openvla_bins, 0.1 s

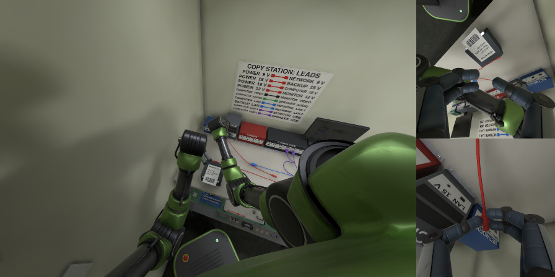R 89 -33 963, -4 37 93, -75 60 -27, 6, tips 0 -13 129, 12 9 130, -12 12 130. L -17 80 657, 27 51 82, -44 -69 58, 20, tips 0 19 129, 12 -18 130, -12 -18 130. Base. Head -24 50. Camera 1661, 0 -64 -77

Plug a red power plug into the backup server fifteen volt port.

127 121 131 131 123 112 4 128 128 128 128 128 128 128 128 128 128 128 128 128 128 128 40 128 128 128 128 128 128 128 128 128 128 128 128 128 128
